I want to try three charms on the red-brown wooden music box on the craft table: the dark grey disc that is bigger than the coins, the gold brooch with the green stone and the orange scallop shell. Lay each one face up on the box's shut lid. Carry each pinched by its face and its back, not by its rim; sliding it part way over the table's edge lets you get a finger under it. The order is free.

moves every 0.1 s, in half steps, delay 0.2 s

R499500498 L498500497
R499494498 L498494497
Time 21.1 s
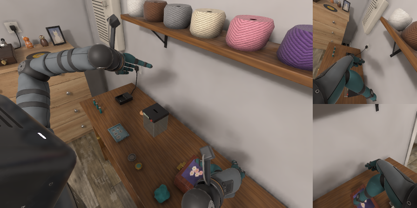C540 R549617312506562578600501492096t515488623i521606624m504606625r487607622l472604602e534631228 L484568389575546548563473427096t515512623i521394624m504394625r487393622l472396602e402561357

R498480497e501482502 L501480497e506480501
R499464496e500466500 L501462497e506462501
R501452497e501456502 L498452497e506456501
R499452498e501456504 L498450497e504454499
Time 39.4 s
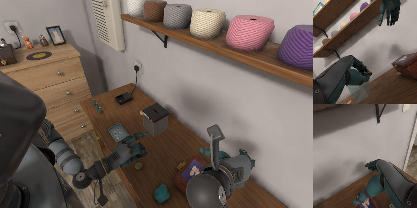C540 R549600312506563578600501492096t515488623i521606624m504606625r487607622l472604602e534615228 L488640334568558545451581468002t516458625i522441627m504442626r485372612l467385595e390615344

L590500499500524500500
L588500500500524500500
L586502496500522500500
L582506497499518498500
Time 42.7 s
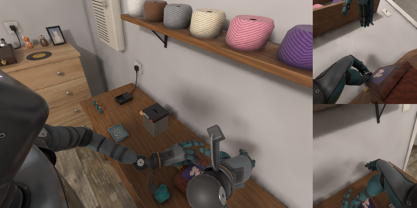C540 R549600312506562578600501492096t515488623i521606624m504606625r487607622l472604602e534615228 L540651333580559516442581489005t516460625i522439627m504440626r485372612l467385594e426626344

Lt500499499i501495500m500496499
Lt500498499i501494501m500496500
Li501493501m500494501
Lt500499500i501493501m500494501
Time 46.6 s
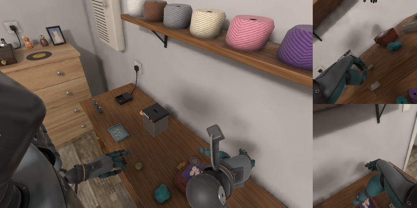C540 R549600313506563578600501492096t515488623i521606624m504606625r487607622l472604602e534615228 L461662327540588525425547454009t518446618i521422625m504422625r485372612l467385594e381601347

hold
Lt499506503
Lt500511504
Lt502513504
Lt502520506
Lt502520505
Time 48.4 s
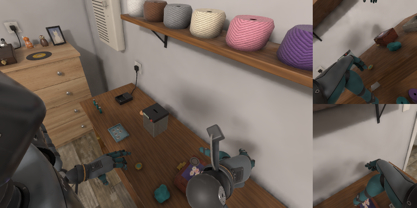C540 R549600313506563578600501492096t515488623i521606624m504606625r487607622l472604602e534615228 L461662326540588525425547454086t518523619i521422625m504422625r485372612l467385594e381602347

L500500500t500503498
L514504507
L531508515
L545510521
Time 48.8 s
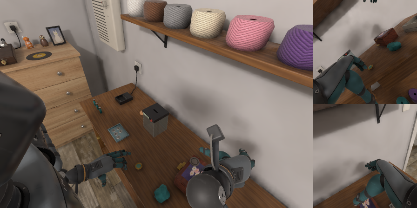C540 R549600313506563578600501492096t515488623i521606624m504606625r487607622l472604602e534615228 L461662327540588525425547454094t518531614i521422625m504422625r485372612l467385594e381602347

L551512527e529522507
L552514528
L548518526
L533522517
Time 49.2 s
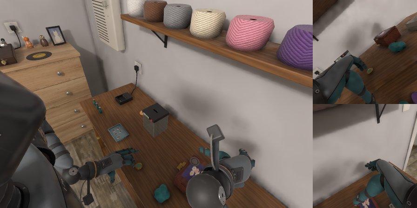C540 R549600313506563578600501492096t515488623i521606624m504606625r487607622l472604602e534615228 L471665331540588525425547454094t518531614i521422625m504422625r485372612l467385594e385606348

L516526506
L506524501
L499520498
L494512494
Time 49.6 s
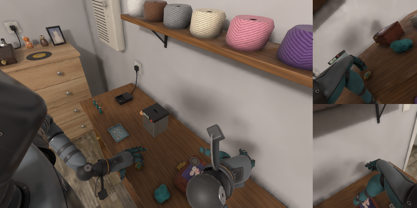C540 R549600313506563578600501492096t515488623i521606624m504606625r487607622l472604602e534615228 L478670336540588525424547454094t518531614i521422625m504422625r485372612l467385594e390610347

L490504492
L486500490
L483500489
L480500487
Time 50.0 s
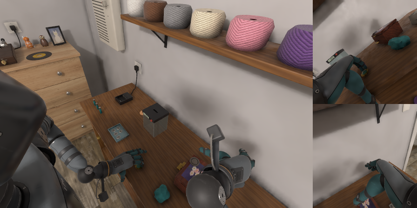C540 R549600312506563578600501492096t515488623i521606624m504606625r487607622l472604602e534615228 L478673335540588525425547454094t518531614i521422625m504422625r485372612l467385594e390612346

L476500485
L472500483
L471500481
L472500483
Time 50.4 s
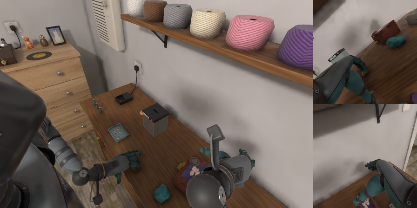C540 R549600312506563578600501492096t515488623i521606624m504606625r487607622l472604602e534615228 L473673333540588525425547454094t518531614i521422625m504422625r485372612l467385594e388611346

L476500485
L481500486
L485500488
L487500492
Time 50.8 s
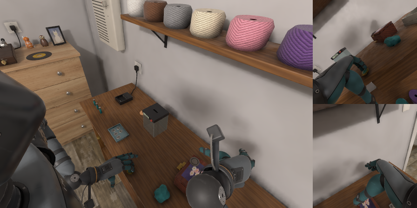C540 R549600312506563578600501492096t515488623i521606624m504606625r487607622l472604602e534615228 L467673329540588525425547454095t518531614i521422625m504422625r485372612l467385594e385609345

L488500493
L492492495
L499482498502500499500
L502482499503500493500
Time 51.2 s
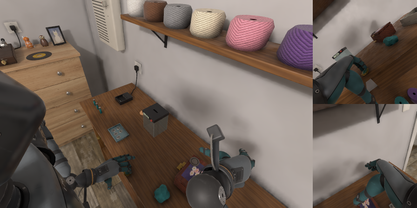C540 R549600312506563578600501492096t515488623i521606624m504606625r487607622l472604602e534615228 L465673327540588525425547454095t518531614i521422625m504422625r485372612l467385594e384609344

L502488499508500487500
L500496500511500481500
L500500500515500476500
L500504500517500475500
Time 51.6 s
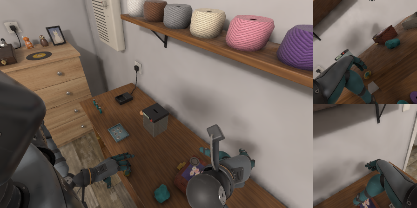C540 R549600313506563578600501492096t515488623i521606624m504606625r487607622l472604602e534615228 L465669328544585528427552456095t518531614i521422625m504422625r485372612l467385594e383608344

L502504499516500473500
L502502499516500473500
L502502499515500476500
L503502501511500481500
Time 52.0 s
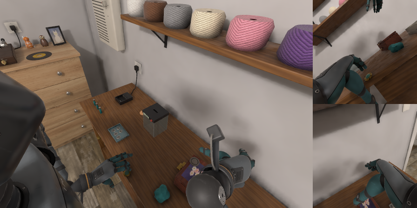C540 R549600312506563578600501492096t515488623i521606624m504606625r487607622l472604602e534615228 L466669328560571537439570463095t518531614i521422625m504422625r485372612l467385594e384613340

L503502501508500487500
L500500500
hold
L499500498500500500500
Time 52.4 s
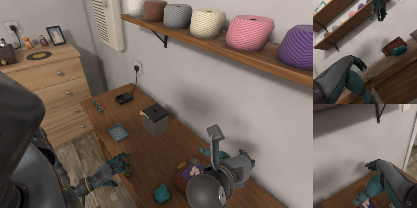C540 R549600312506563578600501492096t515488623i521606624m504606625r487607622l472604602e534615228 L467669329570558543451582470095t518531614i521422625m504422625r485372612l467385594e386618337

hold
Lt499499501i500505500m500505500
Lt498492505i501504501m499504501
Lt498486507i502504501m499504501
Lt498485507i501504501m499504501
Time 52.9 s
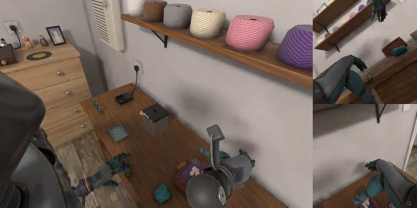C540 R549600312506563578600501492096t515488623i521606624m504606625r487607622l472604602e534615228 L467669329570557543451582470091t517530615i521425625m504425625r485372612l467385594e386618337

Lt499490504m500504501
Li500504500m500504501
Li500504500m500504501
Li500504500m500504500
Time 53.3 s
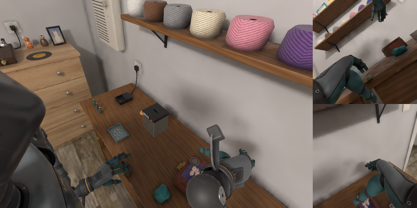C540 R549600312506563578600501492096t515488623i521606624m504606625r487607622l472604602e534615228 L467669329570557543451582470070t515514622i522429627m503429627r485372612l467385594e386618337

Li500504500m500505500
Li499504500m500505499
Li499504500m500505499
Li499504500m500505499
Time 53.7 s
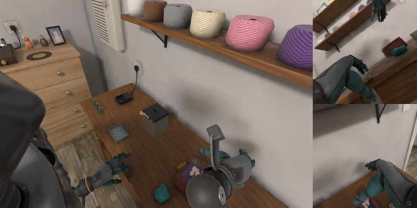C540 R549600312506563578600501492096t515488623i521606624m504606625r487607622l472604602e534615228 L467669329570557543451582470063t515513623i522434627m503435627r485372612l467385594e386618337

Li500504500m501505499
Li500504500m501505499
L500504500i500505499
L498510501i500506499m500502500
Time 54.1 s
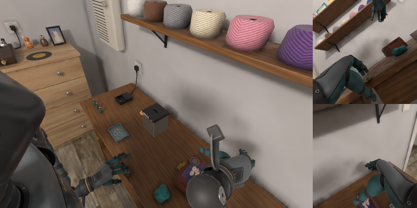C540 R549600312506563578600501492096t515488623i521606624m504606625r487607622l472604602e534615228 L467669329570557543451582470057t515513623i521439627m504441626r485372612l467385594e386618337

L498514501
L500512500
L499508498i499503499
Lm500502499
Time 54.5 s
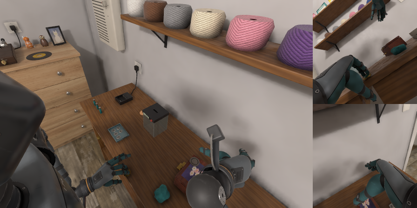C540 R549600312506563578600501492096t515488623i521606624m504606625r487607622l472604602e534615228 L467671329570557543451582470054t515513623i522443626m504444626r485372612l467385594e386619336

L492504495i498504498m500503498
L487504492i499506498m500504498
L483504489i499508497m500505497e501500502
L481506489i500508497m500507497
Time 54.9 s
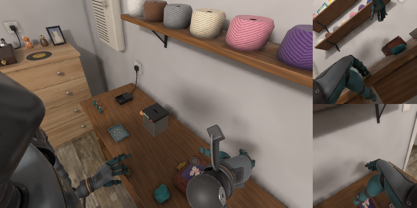C540 R549600312506562578600501492096t515488623i521606624m504606625r487607622l472604602e534615228 L466671329570557543452582471055t515513623i520443626m504443626r485372612l467385594e386620336

Li501508497m500506498
hold
Li501506498m501505498
Li500505499m502506498
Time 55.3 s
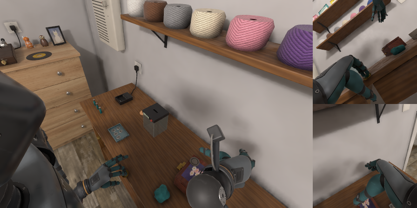C540 R549600312506563578600501492096t515488623i521606624m504606625r487607622l472604602e534615228 L464671328570556543452583471054t515513623i521444626m503444625r485372612l467385594e386619336

Li499504499
Lt500493501i498502499m501503498
Lt498492502i499497500m500500499
Lt497479503i499497500
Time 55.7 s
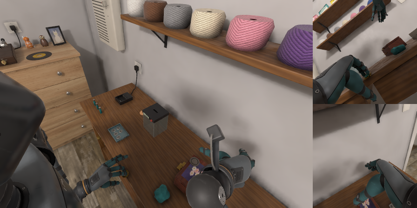C540 R549600312506563578600501492096t515488623i521606624m504606625r487607622l472604602e534615228 L464671328570556543452583471054t515512623i522444626m505443626r485372612l467385594e386619336

Lt495483502i500497500m500501499
Lt498482502i500504500m500501499
Lt500483501
Lt502483500m500501499
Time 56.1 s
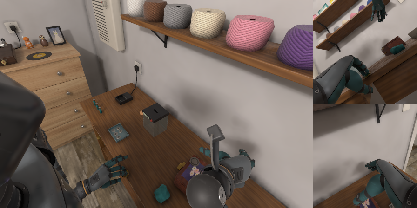C540 R549600312506563578600501492096t515488623i521606624m504606625r487607622l472604602e534615228 L464672328570557543451582470037t511492626i521439626m504440626r485372612l467385594e386619336

L498502497t503483499
Lt503483498m500500499
Lt503484497i499503499
Lt502488497
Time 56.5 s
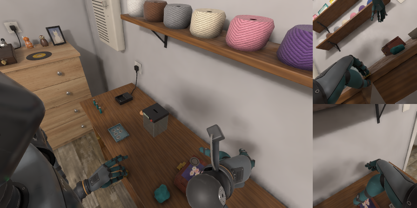C540 R549600312506562578600501492096t515488623i521606624m504606625r487607622l472604602e534615228 L464671327570557543451582470016t513471626i522441627m504440626r485372612l467385594e386619336

Lt502491498
Lt502489497
Lt502488496m500500499
Lt502490497
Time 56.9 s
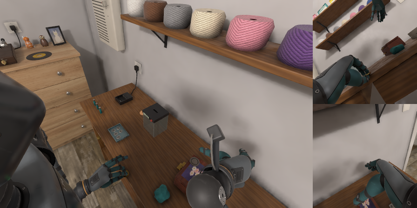C540 R549600312506563578600501492096t515488623i521606624m504606625r487607622l472604602e534615228 L464672327570557543451582470005t515459624i521439627m504440625r485372612l467385594e386619336

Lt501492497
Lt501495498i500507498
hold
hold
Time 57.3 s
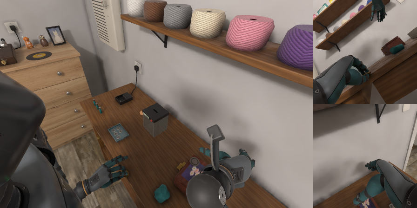C540 R549600312506563578600501492096t515488623i521606624m504606625r487607622l472604602e534615228 L464672327570557543451582470003t516455623i521437628m504438625r485372612l467385594e386619336

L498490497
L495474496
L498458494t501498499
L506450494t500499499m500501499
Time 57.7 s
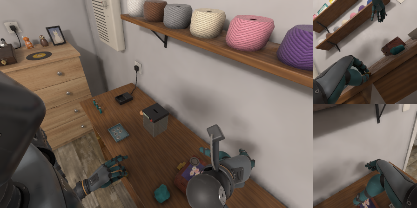C540 R549600312506563578600501492096t515488623i521606624m504606625r487607622l472604602e534615228 L464670327570557543451582470002t516456623i522439627m504438625r485372612l467385594e386619336

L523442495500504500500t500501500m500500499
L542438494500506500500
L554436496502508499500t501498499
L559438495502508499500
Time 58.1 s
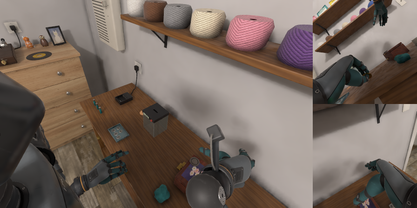C540 R549600312506562578600501492096t515488623i521606624m504606625r487607622l472604602e534615228 L467658326570558541450581471001t516457623i522442626m504439624r485372612l467385594e383614339

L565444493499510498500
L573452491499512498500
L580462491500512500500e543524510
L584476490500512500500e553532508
